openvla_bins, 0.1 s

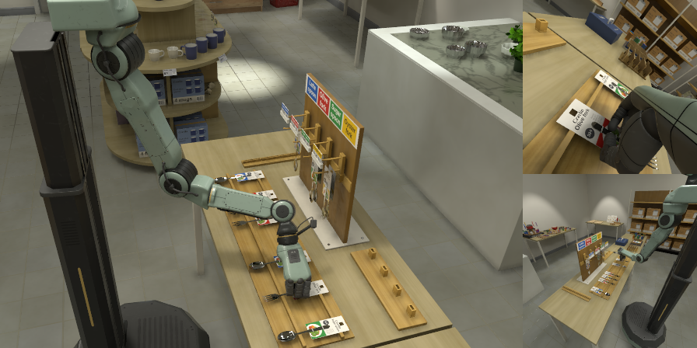R 115 369 1586, -1 85 53, 25 52 -82, 0, tips 22 43 128, 25 68 130, 8 52 89, -13 49 80. Base. Camera 1201, 2 -83 -55

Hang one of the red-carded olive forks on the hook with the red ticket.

128 128 128 128 128 128 1 128 129 128 128 127 127 128 128 127 128 128 127 128 128 128
